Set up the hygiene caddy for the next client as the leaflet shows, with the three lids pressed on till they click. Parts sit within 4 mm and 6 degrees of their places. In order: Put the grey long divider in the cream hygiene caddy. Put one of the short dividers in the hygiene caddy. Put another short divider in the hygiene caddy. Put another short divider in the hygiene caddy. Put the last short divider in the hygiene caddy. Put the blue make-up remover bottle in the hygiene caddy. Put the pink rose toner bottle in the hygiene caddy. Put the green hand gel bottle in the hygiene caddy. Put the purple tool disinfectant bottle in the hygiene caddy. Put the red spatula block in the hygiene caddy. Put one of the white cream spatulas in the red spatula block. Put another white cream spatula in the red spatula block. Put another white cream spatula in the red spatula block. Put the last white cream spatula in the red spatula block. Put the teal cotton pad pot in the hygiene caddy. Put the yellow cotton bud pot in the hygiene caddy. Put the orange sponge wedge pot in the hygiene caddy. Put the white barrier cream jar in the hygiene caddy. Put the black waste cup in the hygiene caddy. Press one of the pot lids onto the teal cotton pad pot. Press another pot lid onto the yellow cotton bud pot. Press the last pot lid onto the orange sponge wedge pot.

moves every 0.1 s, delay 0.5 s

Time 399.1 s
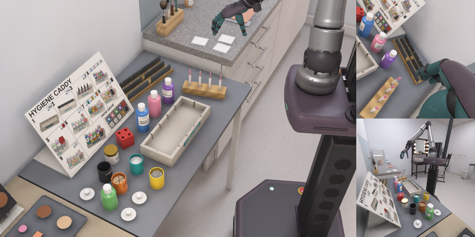C544 R552752628500600500401500511096t515488623i521606624m504606625r487607622l472604602e622641579

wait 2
Ri501500500r500489501l500498501
Ri502500500m501500500r500458494l502476507
Rm502500500r502437467l506446496
Rm502500500r503452448l507440467
Ri501500500l505464455
Rl501491467
Rl500501486
Rr500500498l500501496
Rr500500496l500501497 B502504496
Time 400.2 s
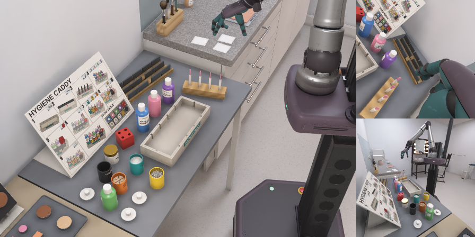C544 R552752628500600500401500511096t515488623i523606624m506606625r489542589l477547595e622641579

B507513485
B514525470
B521536456
R498499497 B526545445
B530551438
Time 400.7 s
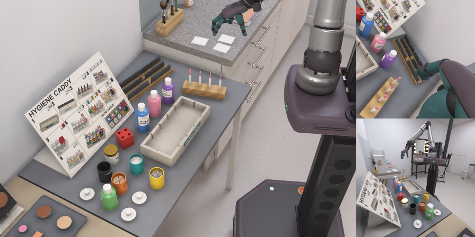C544 R552752628500600500401500511096t515488623i524605624m506606625r490540569l479539561e622641579

B532554434
B532554433
B530551437
B526544445
B521535456
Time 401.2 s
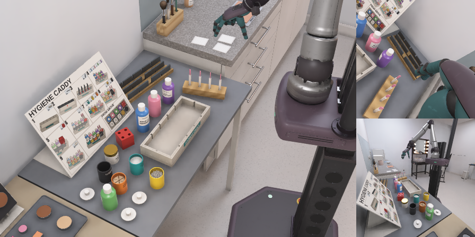C544 R553752622500600500404500527096t515488623i524605624m506606625r490540567l478539560e613641562

B514525470
B507513485
hold
hold
hold
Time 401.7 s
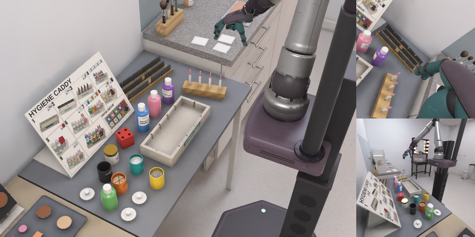C544 R551752615500600500412500547096t515488623i524605624m506606625r490540567l478539560e599641544

hold
hold
R492504502t500508501i500489501m500492500
R484508506500501500500t500512501i500485501m500488500
R471515512t500514501i500487500m500488500
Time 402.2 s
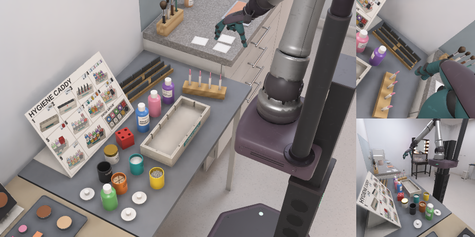C544 R552752615500600500413500549096t515488623i524605624m506606625r490540567l478539560e597641542

R461520516500502500500t500512500i500489500m500488500
R452525518500502500500t500513500i500488500m500488500
R447527520501503501500t500513500i500488500m500488500
R445527521t500512500i500488500m500488500
R445528521501502501500t500510500i500488500m500488500
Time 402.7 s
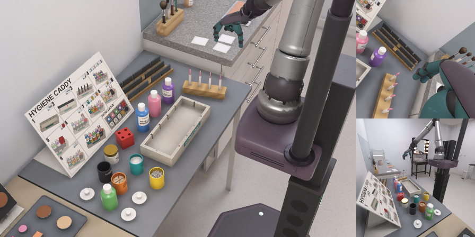C544 R547755616500600500413500550078t515500624i524591625m506595625r490540567l478539560e596643546

R445528522501502500500t500509500i500488500m500488500
R445528522501503500500t500509500i500494500m500488500
R445528523501503500500t500510500i500494500m500495500
R445528523501503501500t500504500m500494500
R446528524501503501500t500504500
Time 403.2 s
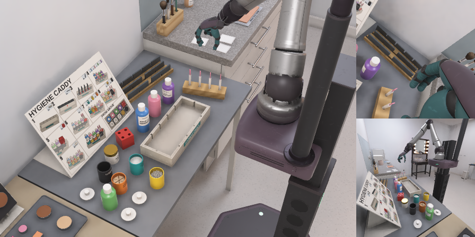C544 R528765624499600500415500552043t515517624i524574626m506577625r490540567l478539560e591649560

R446528524501503501500t500504499i500497499m500497499r500500499
R447529524501504501500t501514496i499493498m500494497r500500497l501500498
R447529523501504501500t500501500i500501500m501500500r500501500l501500500
R447530523501504501500i500503501m500501501r500500501
R447530522502504500500l500500501
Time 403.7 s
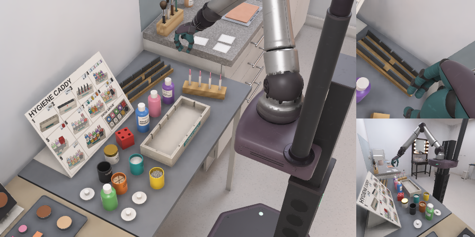C544 R503778635499600500417500556018t515529625i524562626m506563626r490540567l478539560e569663577

R447532521502504500500
R447533521
R450534520501503501500
R453535519501504501500
R461536516
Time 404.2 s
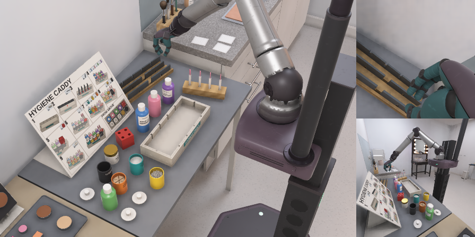C544 R480791646499600500420499560014t515532624i524562625m506561625r490540566l479539560e546679582

R469535512501503501500
R481531507
R490525504501502501500
R497516501
hold
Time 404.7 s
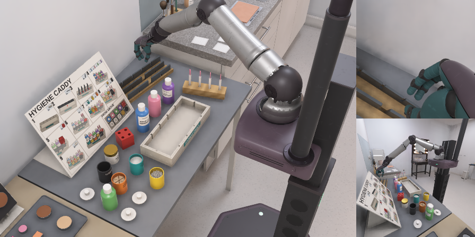C544 R459806654499600501423498564014t515532624i523562626m506561625r490540566l479539560e527704581

hold
R501499500
hold
hold
R501508500
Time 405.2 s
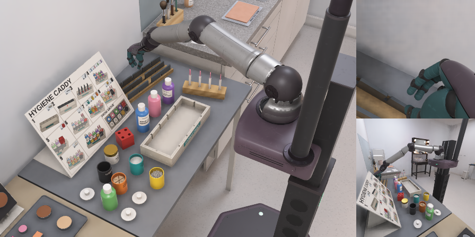C544 R454816656498600502424498565014t515532624i523562626m506561625r490540566l479539560e523717580

R501516501
R501522501
R501522500
R501518499
R501513499
R501508499
hold
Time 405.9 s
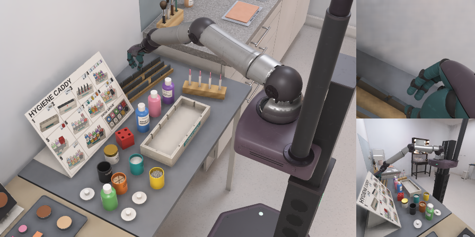C544 R454819657498600502424497565014t515532624i523562626m506561625r490540566l479539560e523722580

hold
Rt500505500i500494500m500495500
hold
Rt500505500i500494500m500495500
Rt500505500i500494500m500495500
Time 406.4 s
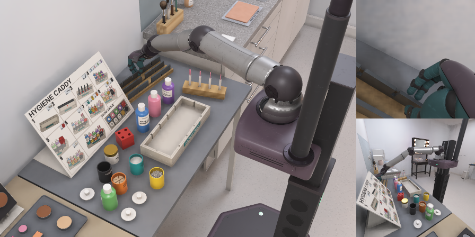C544 R454826657498600502424497565014t515532624i523562626m506561625r490540566l479539560e523728581

Rt500503500i500494500m500495500
Rt500503499i500497499m500499499
Rt501509497i499496498m500498498r500501498l500500499
Rt501515495i498494497m500496497r500500497l500500497
R501498499t502517494i498495497m500495498r500500497
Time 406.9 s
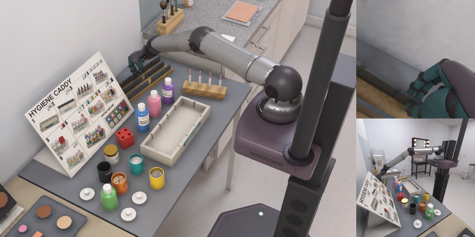C544 R454826657498600502424497565004t515536625i524556626m506556625r490540566l479539560e524728581

R501493499i499495497r500500497l501500497
R502485499i499495497r500500497
R503474499i499495497r500500497l501501498
R506464497500499500500i499495497r500500497l500500498e499462497
R518458491t502515494i499495497l500500498
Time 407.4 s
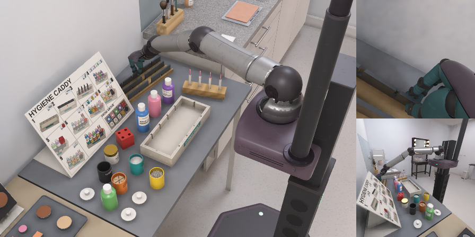C544 R454826657498600502425497566002t515536625i524552626m506554625r490540564l479539558e523728581

R530454483500498500500i499496497m499495497r500501497l500500498
R542455475500498500500
R547456469500497500500
R549459464499497500500i498493497r499501499l500501499
R549461460499497500500
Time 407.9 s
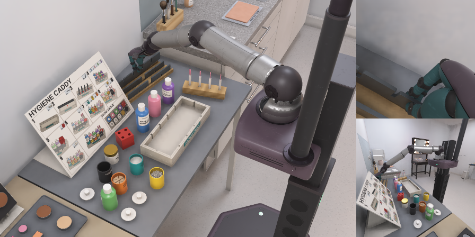C544 R455818657498600502424497565001t514537625i524551626m507554625r491540559l479540554e524716580

R547463456499497500500
R543466451500497499500t502513496i498492497r500501499l500501499
R536471444500497499500
R529477437499497499500
R521485432499497500500
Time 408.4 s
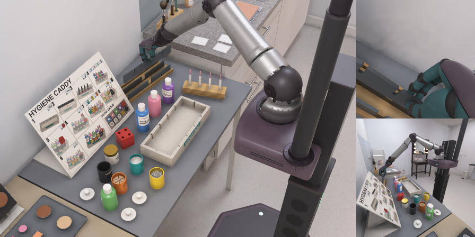C544 R472800646497600502423496563001t515538624i524554626m506555625r490541557l479541552e541685583

R515493430499497500500
R511502429499497500500
R510509429499497500500e512497500
R511516430500496500500e509506508
R513521432500495500500e506514515
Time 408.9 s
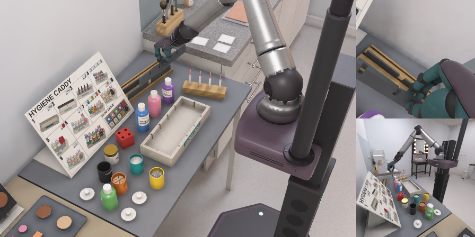C544 R488787624498600502420497560001t515538624i524554626m506555625r490542556l478542551e560666577

R514526434500494500500e500522520
R515531438499494500500e495530524
R515535447499495500500e491538526
R513537459499496500500e489543526
R510534474e490541523
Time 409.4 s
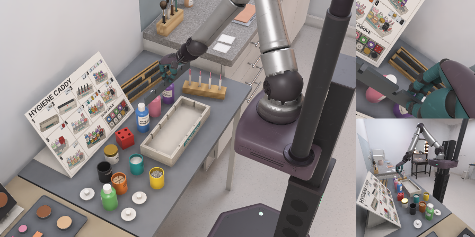C544 R492790594497600502417497556001t515538624i524554626m506555625r490542556l478542551e565665578

R506528486500498500500e493534518
R503517494
R502508498
R501502499
hold
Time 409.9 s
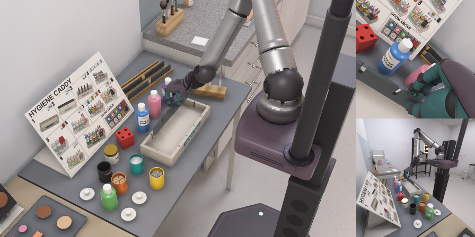C544 R498804572498600501414497550001t515538624i524554626m506555625r490542556l478542551e562680588

hold
hold
hold
hold
R501498500
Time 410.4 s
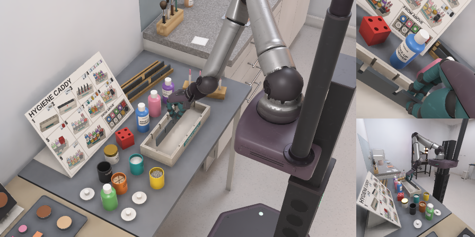C544 R499810570498600501413497549001t515538624i524554626m506555625r490542556l478542551e561685591

hold
Rt503513495i498491496r500501500
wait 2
R502501499502501501500
R502503498505502502500
R503504497506502503500
R502505498504502503500
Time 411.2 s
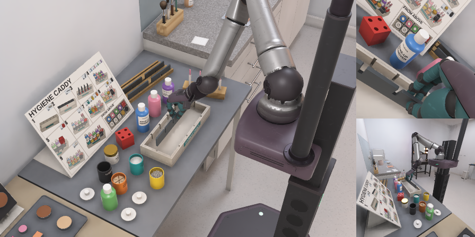C544 R499810570498600501413497549001t515538624i524554625m506555625r490543556l478542551e561685591

R502506499
R501507500
R501507500
R501507499
R501506500
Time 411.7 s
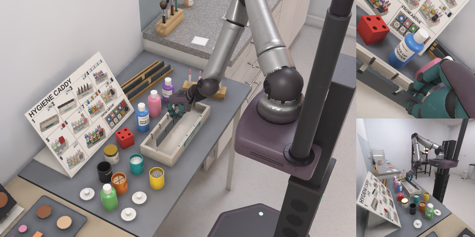C544 R499811570495600506414493550001t515538624i524554625m506555625r490543556l478542551e560689593

R502505501
R502503502
R501503501501500499500
R500504500502500499500
R500506498
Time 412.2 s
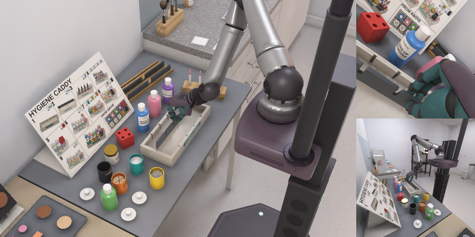C544 R499814570494600507414492551001t515538624i524554625m506555625r490543556l478542551e559693594

R500506498502500499500
R501507498
R500506499
R500507499
R500506498
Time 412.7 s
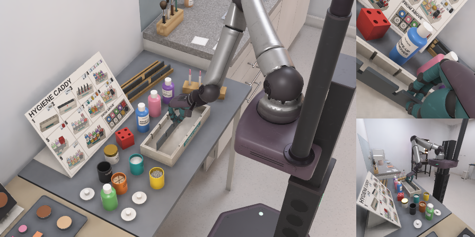C544 R499815570495600508414492551001t515538624i524554625m506555625r490543556l478542551e558694594

R500506498
R501506498e501510503
R501506499
R501505499
R501505499
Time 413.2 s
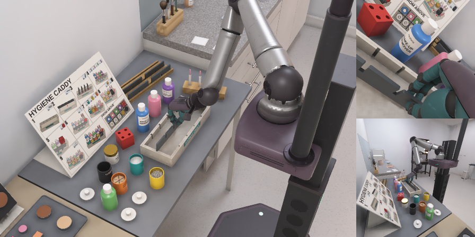C544 R499818570496599509414492551001t515538624i524554625m506555625r490543556l478542551e556697594

R501504499
R501503499
hold
hold
R501500499t503511497i498492498
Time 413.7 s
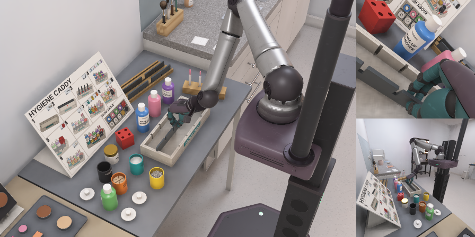C544 R499821570496599509414492551001t515538624i524554625m506555625r490543556l478542551e556701596

Rt501505499i499497499m500498499
R501499500t500499500i500501500m500501500
R501497500t500497500i500503500m500503500
R501489500t500495500i500504500m500504500
R500479501
R496467507500501500500t500499500i500504500m500503500r500499502l500499502
R491460515499502500500t500499500r500499504l500499503e511453485
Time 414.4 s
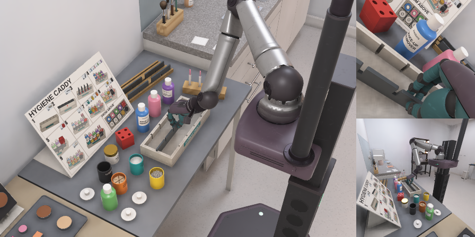C544 R499822570496599509414492551003t515537624i525555626m506556625r490543556l478542551e556701596

R483456528499503500500r500497505l501497504e512448480
R477457538498504500500r500499506l501499505e510450477
R472461546498504500500i499500499l500500503e504456476
R469466550498504500500r500501503l500500503e497465477
R467474554498504500500r500500502e490476480
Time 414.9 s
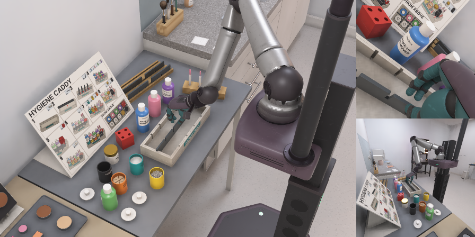C544 R498813572496600509415492551012t515533624i525560626m506561625r490542558l478541553e557691593

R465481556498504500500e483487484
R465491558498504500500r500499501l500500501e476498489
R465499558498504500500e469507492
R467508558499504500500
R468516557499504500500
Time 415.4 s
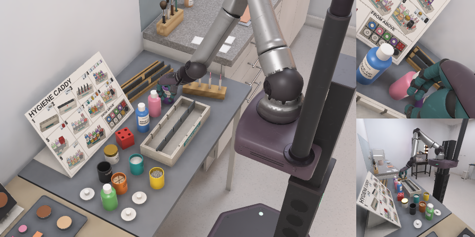C544 R487798590497600506418494556013t515533624i524561625m506561625r490541565l478539558e559674583

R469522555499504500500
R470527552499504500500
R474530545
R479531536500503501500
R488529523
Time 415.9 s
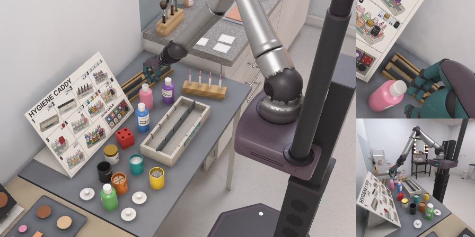C544 R472799615498600503421496561013t515533624i524561625m506561625r490540566l478539559e545677580

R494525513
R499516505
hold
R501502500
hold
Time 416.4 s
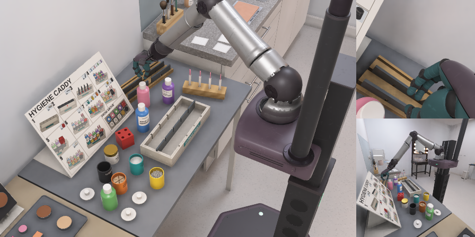C544 R461811633498600501424497565013t515533624i524561625m506561625r490540566l478539559e528693577

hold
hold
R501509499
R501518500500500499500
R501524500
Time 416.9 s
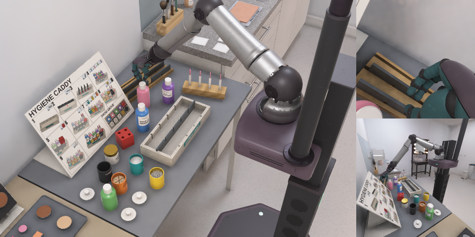C544 R461815634497600502424497565013t515533624i524561625m506561625r490540566l478539559e528697579

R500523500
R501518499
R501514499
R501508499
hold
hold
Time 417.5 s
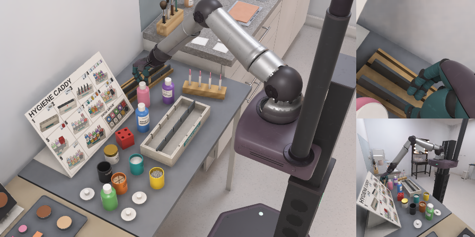C544 R461821634498600502424498565013t515533624i524561625m506561625r490540566l478539559e527703580

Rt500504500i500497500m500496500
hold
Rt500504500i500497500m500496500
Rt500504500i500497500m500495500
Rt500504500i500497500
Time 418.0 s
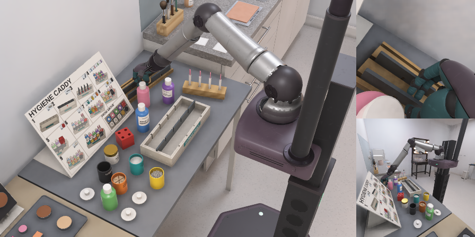C544 R461826634498600502424498565013t515533624i524561625m506561625r490540566l478539559e527706582

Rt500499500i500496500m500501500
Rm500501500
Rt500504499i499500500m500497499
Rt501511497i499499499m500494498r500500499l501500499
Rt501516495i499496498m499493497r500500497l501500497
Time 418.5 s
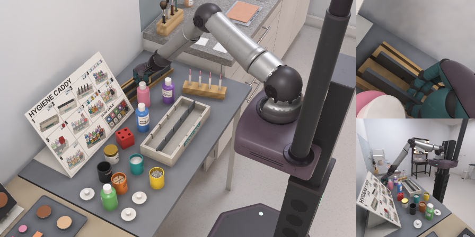C544 R461826634498600502424498565005t515537624i524557625m506556625r490540566l478539559e527706582

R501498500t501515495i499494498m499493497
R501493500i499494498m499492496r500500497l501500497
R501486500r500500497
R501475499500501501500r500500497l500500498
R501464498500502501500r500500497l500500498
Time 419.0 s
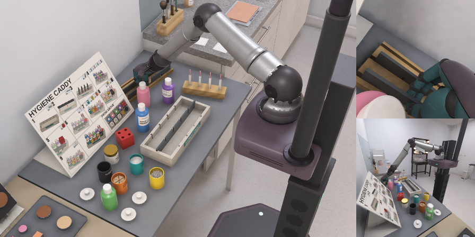C544 R461826634498600502424498565003t515538624i523556625m507555625r490540565l479539559e527706582

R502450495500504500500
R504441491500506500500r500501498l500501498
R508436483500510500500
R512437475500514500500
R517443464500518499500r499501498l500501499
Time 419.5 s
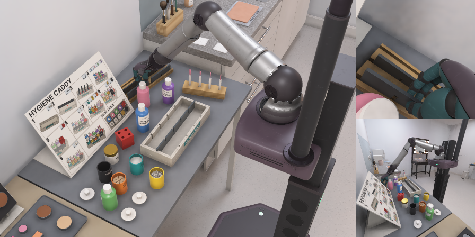C544 R461822634498600502424497565001t515539624i523555625m506555625r491540561l479539555e527703581

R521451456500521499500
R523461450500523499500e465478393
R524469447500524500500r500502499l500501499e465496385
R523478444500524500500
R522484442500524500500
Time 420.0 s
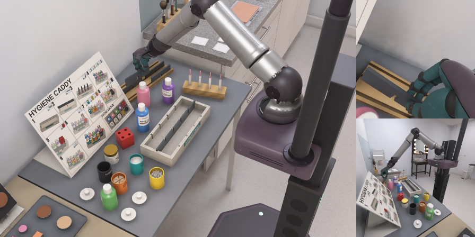C544 R463797628498600502433497574001t515539624i523555625m506555625r491541558l479540552e521678560

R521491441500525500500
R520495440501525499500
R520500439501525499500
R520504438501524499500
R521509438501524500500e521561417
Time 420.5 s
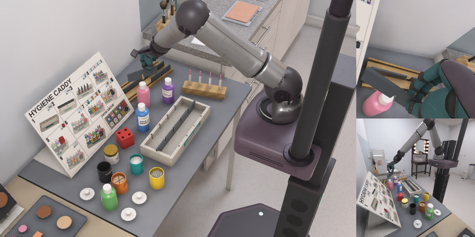C544 R472783607499600502461498592001t515539624i523555625m506555625r490543556l478542551e508675515

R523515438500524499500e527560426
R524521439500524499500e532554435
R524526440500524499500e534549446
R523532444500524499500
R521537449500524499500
